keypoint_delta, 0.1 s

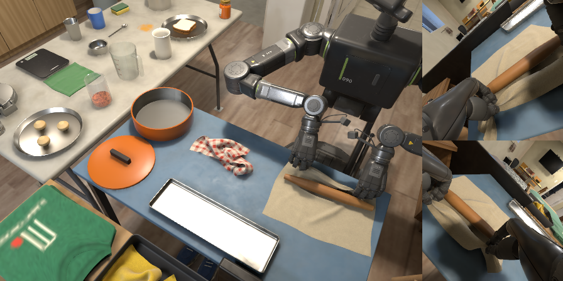R 326 883 640, 0 100 0, -30 0 -96, 0, tips 16 39 126, 23 49 125, 8 48 126, -13 47 122, -28 49 109. L 500 916 553, 0 100 0, 43 0 90, 0, tips 16 -40 125, 22 -53 125, 7 -49 126, -12 -47 122, -27 -49 109. Base. Camera 1691, 0 76 65, 100 0 0

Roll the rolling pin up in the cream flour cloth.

R500500500t503538482i496481491m497489494r500500500 L501506500500500500500500500t503465483i498516493m498511494r500500500l500500500 B500500500
